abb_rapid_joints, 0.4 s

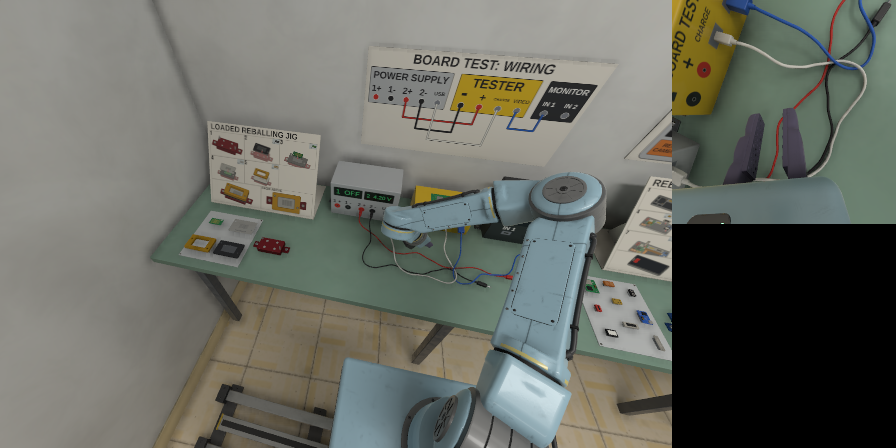R joints 25 68 61 117 -141 110 -64, 556 19 85, 34 -57 -75, -87 -50 -1, 21. Torso joints 524. Base. Camera 16 200 748, 64 13 -76, 20 -98 0
MoveAbsJ [25.3,68.2,60.8,117.1,-140.7,110.1,-64.3], vmax, fine, tool0;
g_MoveTo 21.3;
Set_torso [524.3];
Set_base [0.0,0.0,0.0];

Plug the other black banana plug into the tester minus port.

MoveAbsJ [33.6,68.8,60.6,119.1,-137.6,114.5,-57.7], vmax, fine, tool0;
Set_torso [522.5];
Set_base [0.0,-0.2,0.0];
